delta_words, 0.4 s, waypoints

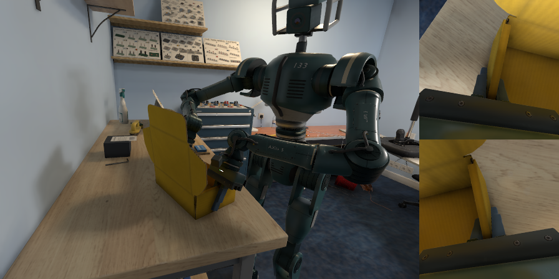R -125 365 716, -33 91 -26, -63 0 77, 10. L 30 365 527, -33 91 -26, -64 -1 77, 10. Base. Camera 1267, 2 29 96, 100 -5 0

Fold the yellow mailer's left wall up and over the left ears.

R left 1 down 1 near 2 close 1 L left 2 down 1 near 2 close 1 B500500500
